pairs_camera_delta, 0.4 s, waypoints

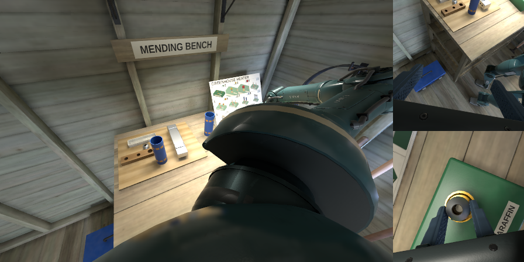R 393 -54 747, 21 49 85, 83 37 -42, 36. L -425 241 76, 23 12 97, 93 26 -26, 110. Base. Head -57 41. Camera 577, 0 -75 -66

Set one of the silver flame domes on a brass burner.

R: position x=+0 y=+4 z=+3 grip=-10 | L: position x=+0 y=+0 z=+0
